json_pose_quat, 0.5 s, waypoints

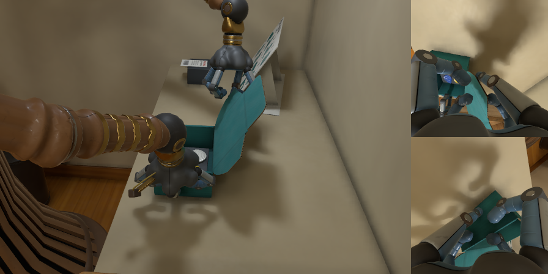R 464 -366 37, 19 42 -89, 34 82 46, 17, tips 0 -2 180, 34 0 132, 0 34 125, -34 0 132. L 703 -140 144, -11 -26 -96, 82 52 -24, 15, tips 0 0 178, 35 0 133, 0 -34 132, -34 0 132. Base. Camera 251 -1121 689, 30 79 -53, 94 -34 3
{"right": {"position": [0.464, -0.366, 0.037], "rotation": [0.052, 0.194, 0.952, 0.232], "gripper": 0.017, "thumb": [0.000, -0.002, 0.180], "index": [0.034, 0.000, 0.132], "middle": [0.000, 0.034, 0.125], "ring": [-0.034, 0.000, 0.132]}, "left": {"position": [0.703, -0.140, 0.144], "rotation": [0.014, 0.469, 0.871, -0.143], "gripper": 0.015, "thumb": [0.000, 0.000, 0.178], "index": [0.035, 0.000, 0.133], "middle": [0.000, -0.034, 0.132], "ring": [-0.034, 0.000, 0.132]}, "base": [0.000, 0.000, 0.000]}

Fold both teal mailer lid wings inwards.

{"right": {"position": [0.462, -0.368, 0.021], "rotation": [0.045, 0.196, 0.954, 0.222], "gripper": 0.000, "thumb": [0.000, 0.003, 0.177], "index": [0.034, 0.000, 0.133], "middle": [-0.001, 0.030, 0.140], "ring": [-0.035, 0.000, 0.132]}, "left": {"position": [0.645, -0.134, 0.165], "rotation": [0.065, 0.346, 0.926, -0.137], "gripper": 0.014, "index": [0.035, 0.000, 0.132], "middle": [0.000, -0.035, 0.132]}}
